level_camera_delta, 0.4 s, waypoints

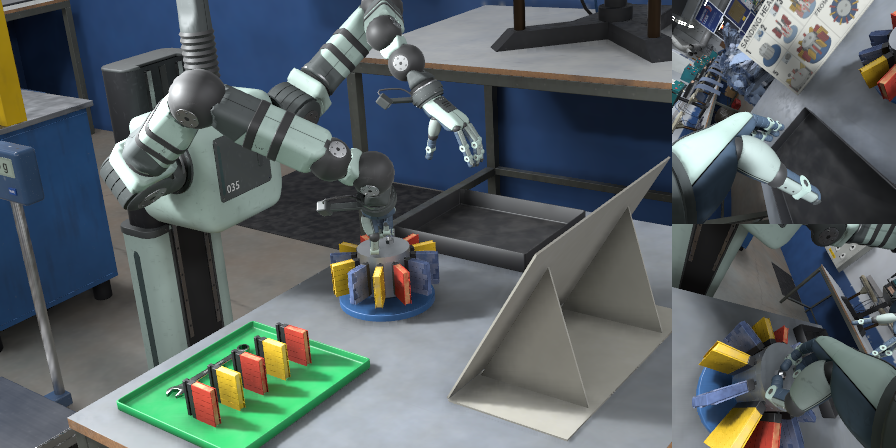R 7 681 1569, 1 100 0, 7 0 100, 3, tips 16 28 91, 16 51 91, 5 37 54, -9 35 49. L 163 600 1796, 1 100 1, -77 0 64, 81, tips 13 10 103, 18 -89 104, 3 -89 105, -11 -90 102. Base. Camera 784, -3 37 93, 100 9 0

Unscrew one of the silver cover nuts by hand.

R500502502499391501497t499507497i500498499m500501498r500500499 L500500500499499500500 B500500500
